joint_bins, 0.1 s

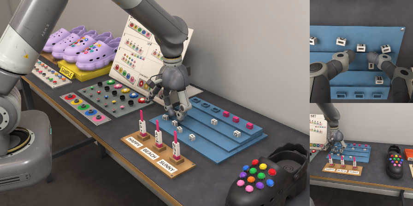R joints -4 31 19 105 -28 54 -95, 565 173 45, 0 0 -100, -35 94 0, 22, tips 0 -24 176, 30 124 157, 0 21 178, -30 121 160. Torso joints 693. Base. Camera 277 -920 666, 18 87 -45, 97 -23 -7

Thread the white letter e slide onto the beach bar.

128 130 127 128 128 125 130 36 128 128 128 128 128 128 128 128 128 128 128 128 128 128 128 128
